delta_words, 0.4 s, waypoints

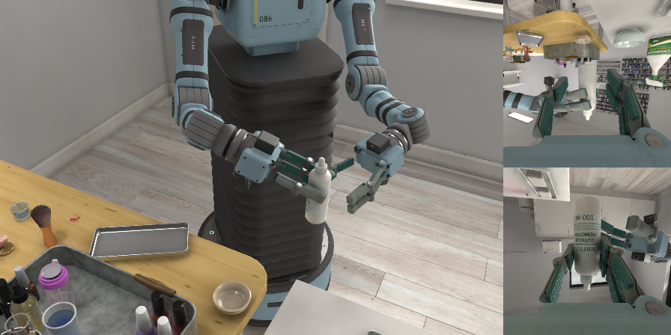R 119 529 684, 89 34 -29, 31 0 95, 37. L 166 570 724, -74 26 -62, 65 0 -76, 65. Camera 721, 0 58 81, 100 0 0

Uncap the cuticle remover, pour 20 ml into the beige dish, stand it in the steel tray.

R right 0 close 12 L left 22 down 7 near 19
